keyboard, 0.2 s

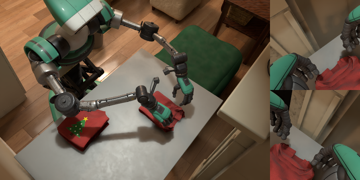R 193 1071 575, 10 98 19, 87 1 -50, 40, tips 14 19 124, 21 74 125, 4 74 125, -13 74 121, -27 75 109. L 281 1069 672, -17 98 -14, -63 0 77, 41, tips 13 -19 123, 22 -75 126, 4 -74 125, -13 -73 121, -28 -76 109. Base. Camera 1952, 4 83 56, 100 -5 0

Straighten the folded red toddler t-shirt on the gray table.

R> d10 f7 s7 x1 little 0 1 0 L> d8 f8 s8 x1
